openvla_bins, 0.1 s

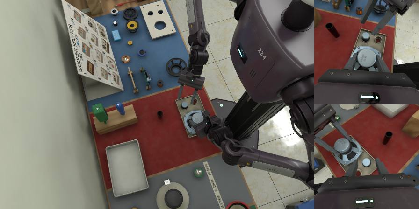R 135 -27 1171, -21 86 47, -94 -32 15, 53. L 187 69 1145, -29 -27 92, 88 -44 15, 56. Base. Camera 1149, -3 -37 -93

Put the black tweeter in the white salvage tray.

129 129 130 128 128 128 122 128 128 128 128 128 128 97 128 128 128
